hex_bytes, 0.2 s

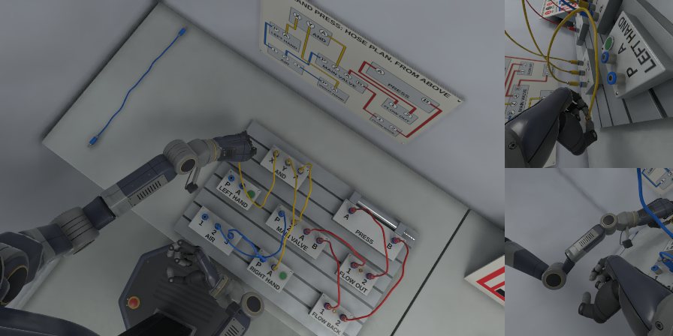R -211 1086 -13, -100 -6 3, 4 -18 98, 13, tips 17 27 106, 18 67 108, 6 43 74, -10 40 66, -21 39 60. L -28 1194 321, 18 78 59, -97 4 24, 2, tips 18 -34 106, 19 -58 108, 6 -45 63, -10 -42 56, -22 -42 51. Base. Camera 1237, 0 98 20, 100 0 0

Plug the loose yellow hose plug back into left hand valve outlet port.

8038047F47F57F17F2DC48008008008008008008008008008008008008008008007BB82774980A94A6E5FFF800800800800800800800800800800800800800800800800800800
